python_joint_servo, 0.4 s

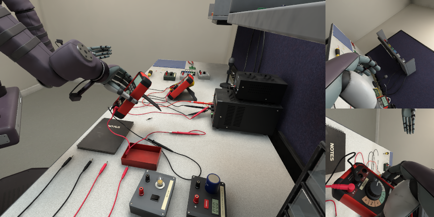R joints 41 5 8 132 -101 -37 -22, 561 -370 945, 72 -16 -67, 22 97 0, 74, tips 16 -1 140, 21 89 141, 4 88 140, -12 89 136, -27 88 120. L joints -52 46 -41 139 5 -87 100, 593 60 1030, 61 -78 12, -78 -62 -6, 114, tips 15 24 137, 21 -109 141, 4 -109 141, -13 -110 136, -28 -111 118. Torso joints 458. Camera 324 -910 1206, 51 72 -47, 83 -56 3
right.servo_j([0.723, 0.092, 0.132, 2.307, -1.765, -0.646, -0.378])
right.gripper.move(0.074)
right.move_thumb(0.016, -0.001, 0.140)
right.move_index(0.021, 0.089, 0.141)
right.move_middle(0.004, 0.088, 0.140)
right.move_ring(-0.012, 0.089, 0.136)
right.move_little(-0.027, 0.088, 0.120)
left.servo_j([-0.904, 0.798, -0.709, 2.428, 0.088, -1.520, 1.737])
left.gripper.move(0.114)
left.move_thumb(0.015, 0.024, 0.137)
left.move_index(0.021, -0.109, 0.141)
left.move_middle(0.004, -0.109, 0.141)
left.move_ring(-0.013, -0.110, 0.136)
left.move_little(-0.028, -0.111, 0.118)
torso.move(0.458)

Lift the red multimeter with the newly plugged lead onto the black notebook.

right.servo_j([0.801, 0.070, 0.041, 2.356, -2.143, -0.923, -0.416])
right.gripper.move(0.059)
right.move_thumb(0.013, 0.034, 0.137)
right.move_index(0.021, 0.069, 0.139)
right.move_middle(0.004, 0.078, 0.138)
right.move_ring(-0.011, 0.083, 0.136)
right.move_little(-0.027, 0.085, 0.121)
left.servo_j([-0.905, 0.798, -0.709, 2.428, 0.089, -1.519, 1.737])
